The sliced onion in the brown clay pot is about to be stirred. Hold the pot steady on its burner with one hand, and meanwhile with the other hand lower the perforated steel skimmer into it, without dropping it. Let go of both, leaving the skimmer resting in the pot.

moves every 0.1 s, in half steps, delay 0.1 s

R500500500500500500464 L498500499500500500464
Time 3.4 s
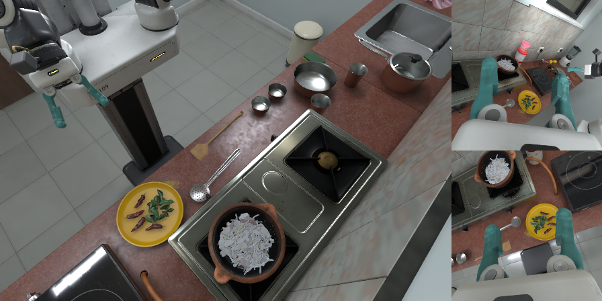C559 R433597325543573447420503440072e333565358 L505566410508510401402481491072e479620507

R502504497 L499510494501502498500
R507508493503502499500 L496524488504504498500
R516516484506502499500 L494550477508508496500
R525526478507504500500 L492574465513512495500
R532536471508504498500 L491592457517516493500
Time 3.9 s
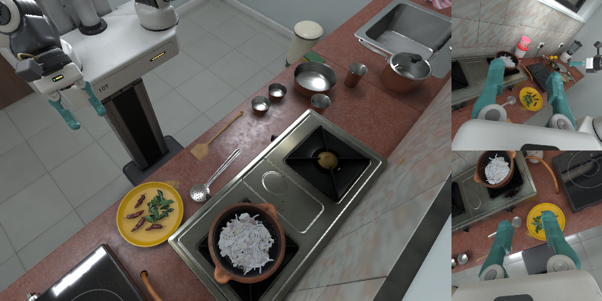C559 R435600323542574448419505441036e334563357 L505573406504513401402484494043e479623506

R540542467511506498500 L490602452518518491500
R543546462511506498500 L490604452518518491500
R546548461511506498500 L489606453520518489500
R543548462511506498500 L487604455520518489500
R543546462511506498500 L487604455518518491500
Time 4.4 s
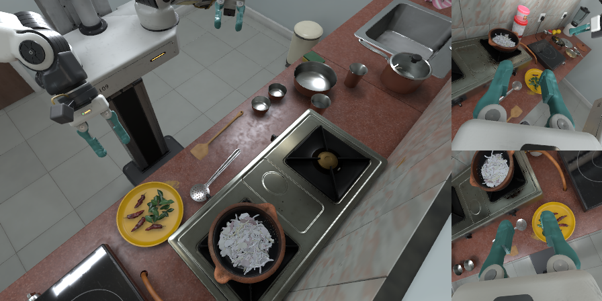C559 R446611313540579454416511446036e347558349 L502599394490528404401492508036e480631501

R542546464512508496500 L487604455518518491500
R542546464512508496500 L489602456520518489500
R545546463513506499500 L489604456520518489500
R545546463513506499500 L491604457520516489500
R545548463511506498500 L489604456520516489500
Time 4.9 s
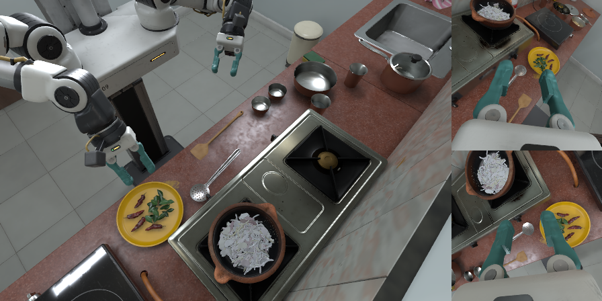C559 R457624304538583460414518453036e361560338 L499626382478543412403498523036e484634496

R542548464512506496500 L489604456520518489500
R542546464512506496500 L491604457520518489500
R542546464511508498500 L491602457518516491500e533508452
R544546465511508498500 L491602457518516491500e533510445
R544546465511506498500 L491602457520516489500e533508442
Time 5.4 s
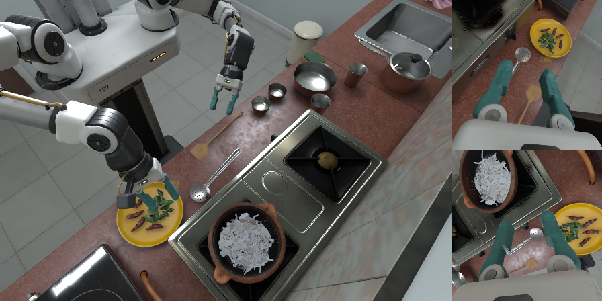C559 R469636294537587468411524461036e374570328 L497653370469558425408500538036e493635486

R542546464512506496500 L492604458518516488500
R543548462512506496500 L491602457518518488500
R545548463511508498500 L492602455517518490500
R544546465511508498500 L493602457517516490500
R540542467511506498500 L495600458517516490500e511514418
